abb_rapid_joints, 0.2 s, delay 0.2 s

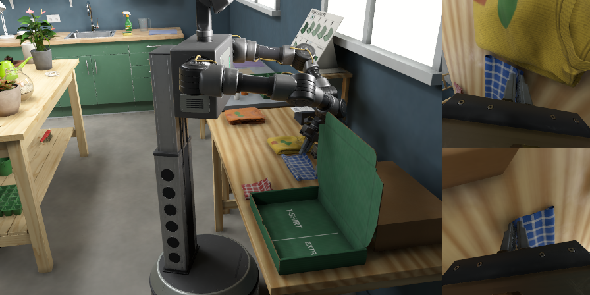R joints 86 -5 -127 58 -64 28 46, 533 -72 841, -26 -4 -97, -91 -33 25, 6. L joints 86 16 -124 80 -51 31 88, 464 123 843, -43 -25 -87, 82 30 -49, 6. Torso joints 794. Base. Camera 459 -1657 1658, -19 89 -41, 98 20 -2
T_ROB_R: MoveAbsJ [85.9,-4.8,-126.8,57.9,-64.4,27.5,46.1], vmax, fine, tool0;
T_ROB_R: g_MoveTo 5.9;
T_ROB_L: MoveAbsJ [85.8,15.5,-124.0,79.9,-51.2,31.0,88.5], vmax, fine, tool0;
T_ROB_L: g_MoveTo 5.5;
Set_torso [794.4];
Set_base [0.0,0.0,0.0];

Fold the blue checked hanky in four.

T_ROB_R: MoveAbsJ [86.1,-4.6,-126.1,57.9,-63.0,25.2,46.5], vmax, fine, tool0;
T_ROB_R: g_MoveTo 25.7;
T_ROB_L: MoveAbsJ [86.7,15.7,-124.0,80.4,-51.3,28.7,88.5], vmax, fine, tool0;
T_ROB_L: g_MoveTo 25.5;
Set_base [-0.2,0.0,0.0];
